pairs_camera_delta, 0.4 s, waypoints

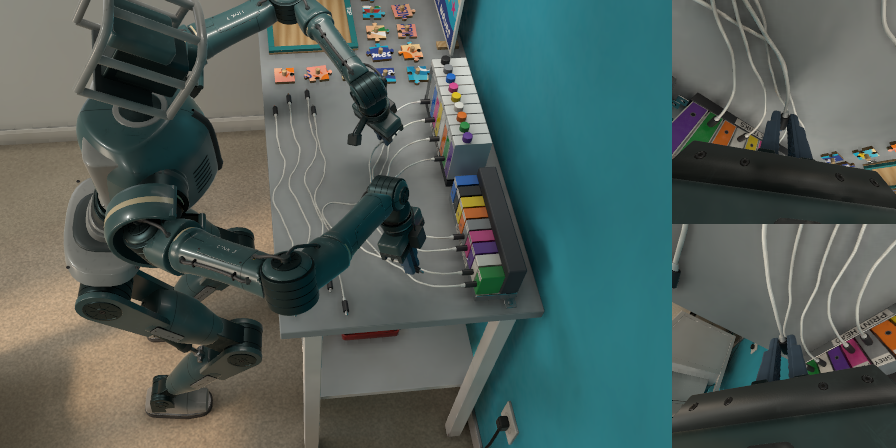R 155 84 1510, 28 68 68, 45 -72 53, 11. L 113 -202 1713, 22 36 90, -68 -61 41, 11. Base. Camera 1348, 3 -58 -81

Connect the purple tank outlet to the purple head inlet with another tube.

R: position x=+58 y=-12 z=+24 rotation rx=+0.9 ry=-14.1 rz=-19.8 grip=-11 | L: position x=+61 y=+59 z=-31 rotation rx=-0.8 ry=+14.8 rz=+20.3 grip=-11
